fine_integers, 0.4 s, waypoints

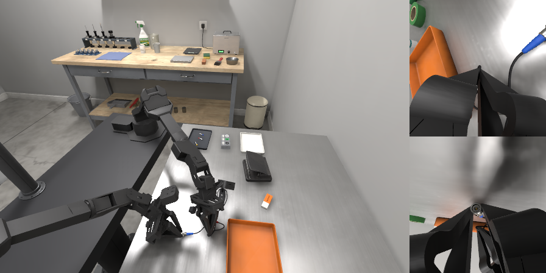R 433 -42 867, 72 -1 -70, -28 92 -29, 13. L 526 -21 880, 30 -57 -77, -62 50 -61, 1. Camera 576 -293 1478, -18 76 -63, 98 22 -1
43283,-4208,86712,-4783,23044,-2110,1253,52644,-2136,88016,-11368,26672,-10490,59

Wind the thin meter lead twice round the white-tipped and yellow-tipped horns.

43566,-4554,86912,-4696,23019,-2234,2923,52209,-2029,88216,-11297,26908,-10305,2959
